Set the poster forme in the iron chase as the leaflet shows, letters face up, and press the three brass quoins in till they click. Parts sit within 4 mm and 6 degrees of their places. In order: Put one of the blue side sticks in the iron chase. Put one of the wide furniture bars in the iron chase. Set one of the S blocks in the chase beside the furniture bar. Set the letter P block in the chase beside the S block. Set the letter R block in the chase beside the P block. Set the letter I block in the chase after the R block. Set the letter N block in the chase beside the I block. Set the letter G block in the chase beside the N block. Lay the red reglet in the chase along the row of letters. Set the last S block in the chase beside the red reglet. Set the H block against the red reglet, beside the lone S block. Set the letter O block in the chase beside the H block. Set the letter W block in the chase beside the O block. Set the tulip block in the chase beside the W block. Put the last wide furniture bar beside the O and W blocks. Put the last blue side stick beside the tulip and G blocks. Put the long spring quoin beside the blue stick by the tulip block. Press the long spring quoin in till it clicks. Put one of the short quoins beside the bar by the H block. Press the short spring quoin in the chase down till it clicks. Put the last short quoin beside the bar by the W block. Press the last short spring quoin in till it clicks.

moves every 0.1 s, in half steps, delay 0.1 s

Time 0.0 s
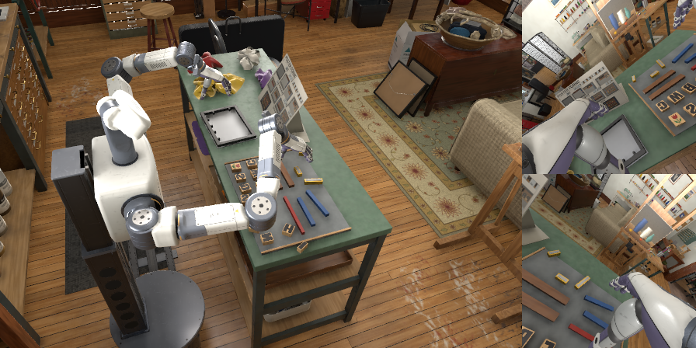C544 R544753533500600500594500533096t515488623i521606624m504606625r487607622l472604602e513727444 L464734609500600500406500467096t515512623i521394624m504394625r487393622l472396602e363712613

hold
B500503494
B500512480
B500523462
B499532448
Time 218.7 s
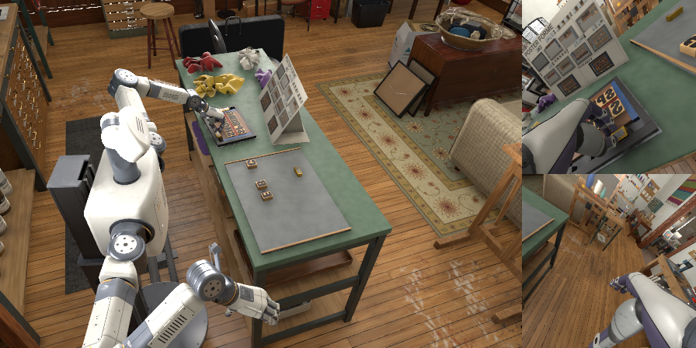C544 R508745373500600500600500508096t515488623i521606624m504606625r487607622l472604602e426728321 L460801635500600500408500460000t515461625i523444625m506448626r490460566l479461560e375713592

L500514500t500497500
L500516500t500494498i500502499m500503498r500499499l500500499
L499522498t501487495i499504498m500505497r500500497l500500498
L499528498t502481493i498507497m500507497l501500497
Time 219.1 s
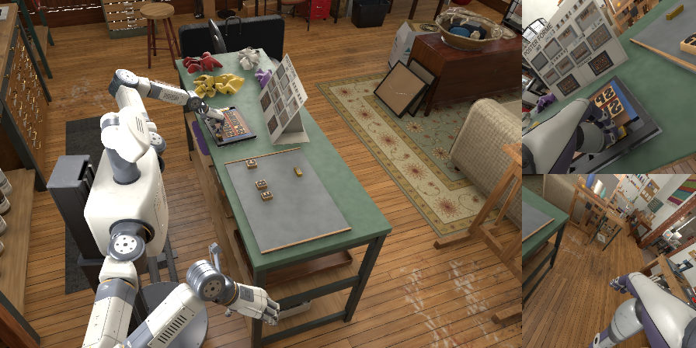C544 R507745373500600500600500508096t515488623i521606624m504606625r487607622l472604602e426728321 L460802635501600501408501460000t515459625i524448625m506450624r490460565l479461559e375714592

L497530499t502481492m499508497r500500497
Lr500500497l501499497
Lr500500497
L498528501
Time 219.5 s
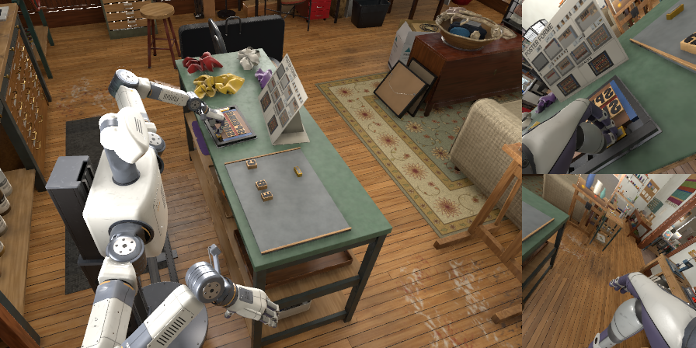C544 R507745372500600500600500508096t515488623i521606624m504606625r487607622l472604602e425728321 L461802635501600501409502460000t515458625i523448625m505452624r490460562l479460555e376714592

Lr500499497l500500498
L498524501
L498502501
L501476497t502482493r500500498l500500498
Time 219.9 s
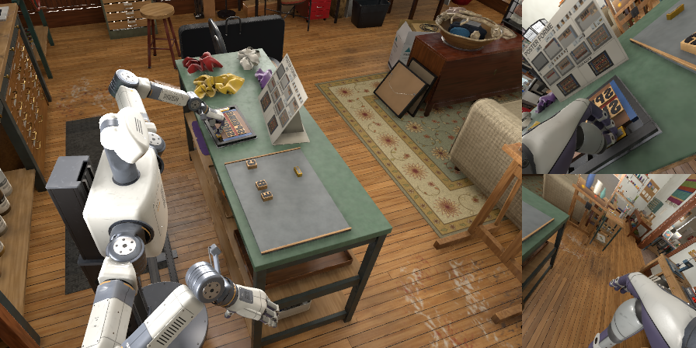C544 R507745373500600500600500508096t515488623i521606624m504606625r487607622l472604602e426728321 L460802635501600500408501460000t515458624i523448625m505452624r490459558l479460553e375714592

L521446485t501488495i499504498m500502498r500500501l500500501
L547428466t500500499i500498500m501496500r500500502l500500503e505478497
L581446444t500515501i501489500m501485501r500500507l500501503
L606478431500502500500t500508501i501494500m501491501l500501505
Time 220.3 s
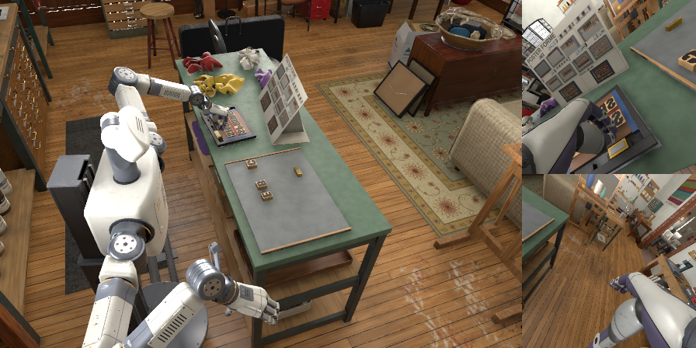C544 R507745373500600500600500508096t515488623i521606624m504606625r487607622l472604602e426729321 L469791629500600500408500460000t515459624i523445625m506446624r490460561l478461555e377710592

L617500427500504500500t500516501i500486501m500485501r500500504
L619502426500504500500r500500502l500499503
L615500424i500493500l501500502
L617498423500502500500r500500501l501500501
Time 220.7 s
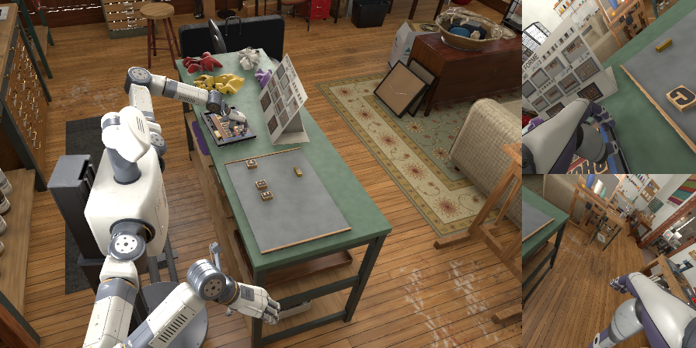C544 R508745373500600500600500508096t515488623i521606624m504606625r487607622l472604602e426728321 L492791614500600500408500462028t515474625i523432626m506432625r490460565l478461559e391717599

L619500422
L618502424500502500500
L616500425
L615498424501504497500
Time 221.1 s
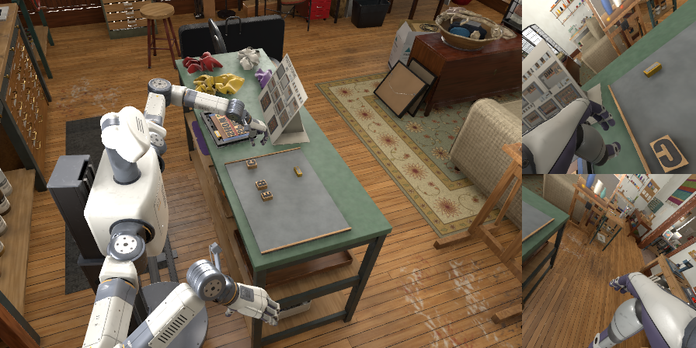C544 R508745373500600500600500508096t515488623i521606624m504606625r487607622l472604602e426728321 L516791598499600500407499463029t515475625i524432625m506431625r490460566l479461560e412733603

L617498423e621576485
L615500424500504500500e624560474
L615500424
L614502425
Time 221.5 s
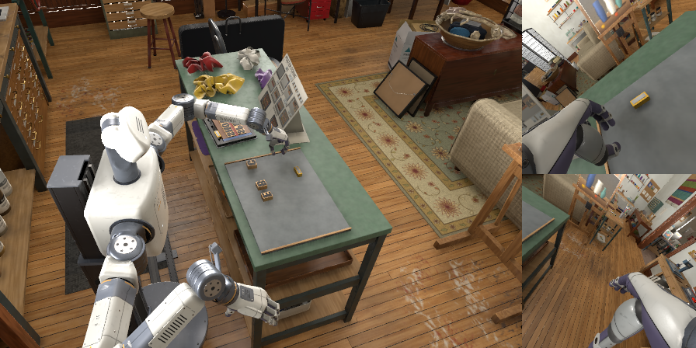C544 R508745373500600500600500508096t515488623i521606624m504606625r487607622l472604602e426729321 L540791583500600499406499466029t515475625i524432625m506431625r490460566l479461560e437747598

L599508435502502499500
L578514448
L546524468
L519530489
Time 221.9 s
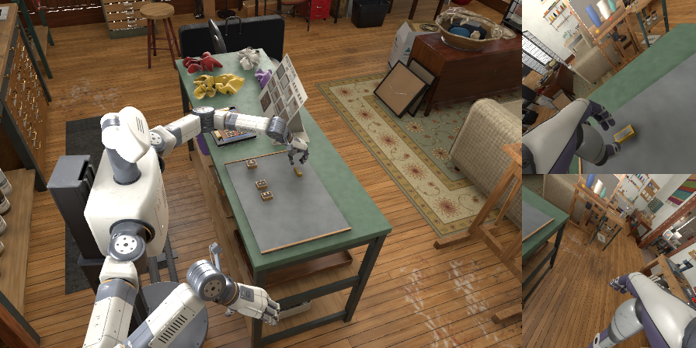C544 R508745373500600500600500508096t515488623i521606624m504606625r487607622l472604602e426729321 L556794572500600500406500466029t515475625i524432625m506431625r490460566l479461560e454752589

L503524501
L498512501
hold
hold
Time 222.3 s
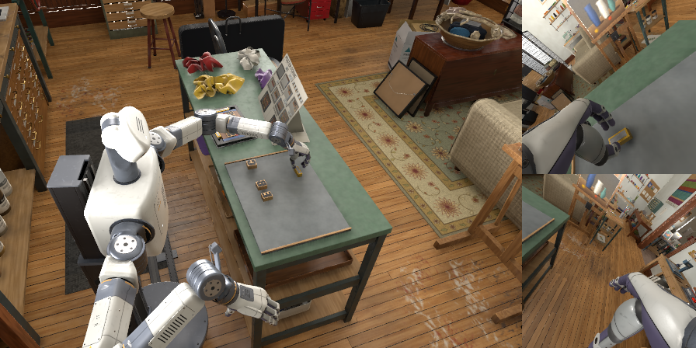C544 R508745373500600500600500508096t515488623i521606624m504606625r487607622l472604602e426729321 L556797572500600500406500466029t515475625i524432625m506431625r490460566l479461560e454754589

hold
hold
L501516502
L502530503t500494500i500505500m500505500
L502538503
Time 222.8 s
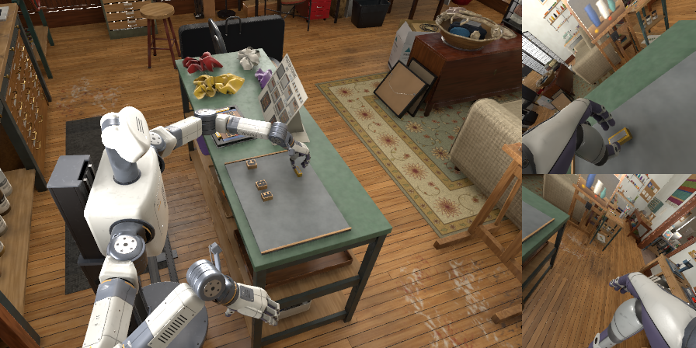C544 R507745373500600500600500508096t515488623i521606624m504606625r487607622l472604602e426729321 L556799572500600500406500466029t515475625i524432625m506431625r490460566l479461560e454755589

L499532503t500494500i500505500m500505500
L500520500t500495500i500505500m500505500
Lt499500500i500505500m500505500
Lt500494498i499503499m500503499l500500499
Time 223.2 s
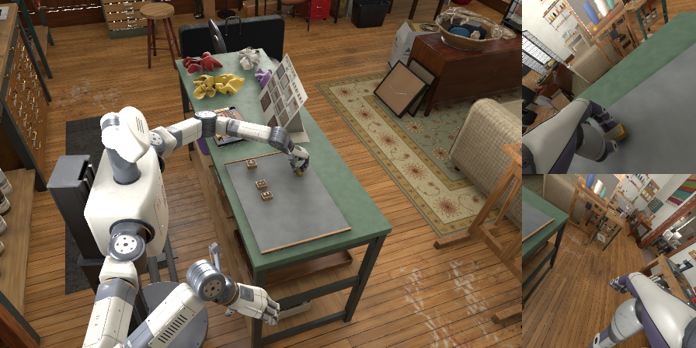C544 R507745373500600500600500508096t515488623i521606624m504606625r487607622l472604602e426729321 L557804572500600500406500466017t515469625i524437626m506437626r490460566l479461560e454756588

Lt501487496i499504498m500504497r500500497l500500498
Lt502481493i498506497m500506496l501500497
Lt502482494r500500497
Li499508497m500508497r500500497l501500497
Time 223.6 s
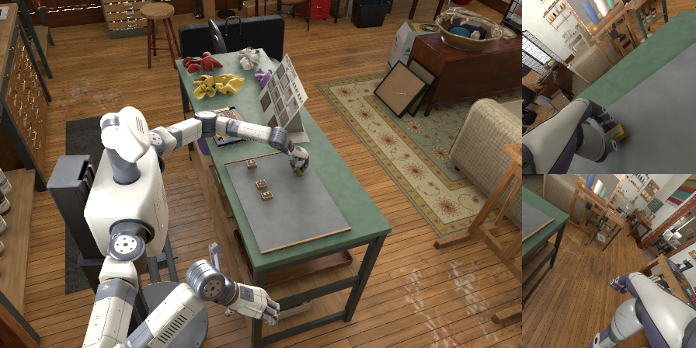C544 R507745373500600500600500508096t515488623i521606624m504606625r487607622l472604602e426729321 L557804572500600500406500466015t515468624i523438625m506438625r490460563l479461557e454756588

Li499509498r500500497
Lr500500497l500500498
Lm499508497r500500497l500500498
hold
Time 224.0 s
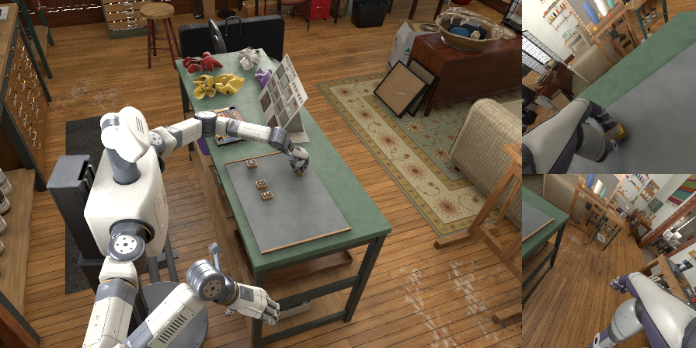C544 R507745373500600500600500508096t515488623i521606624m504606625r487607622l472604602e426729321 L557804572500600500406500466015t515468624i524438625m507438625r490460560l479461554e454756588

L500486500r500499498l500499498
L500460500
L482436517
L451432543499500503500r499499499l500499499e456458535
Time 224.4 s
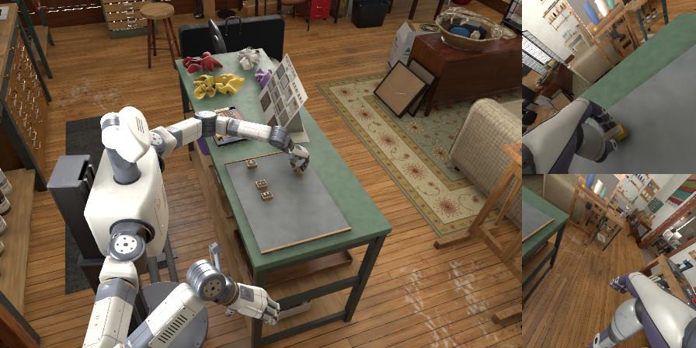C544 R508745373500600500600500508096t515488623i521606624m504606625r487607622l472604602e426729321 L557799572500600500406500466015t515468624i524438626m506438625r491459558l479460552e453754589

L417448569497498506500
L399474584495498507500
L389494592496498509500i499509497r500499499l500499499
L388500593496498509500
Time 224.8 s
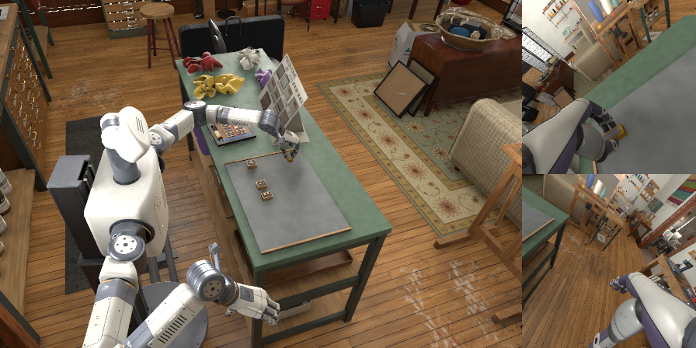C544 R507745373500600500600500508096t515488623i521606624m504606625r487607622l472604602e426729321 L540791586496600498406496465015t515468624i524438626m506438625r490459557l478459552e435745599

L388500593496498509500
L388498593498498508500
L388498593498498508500
L388500593496498509500
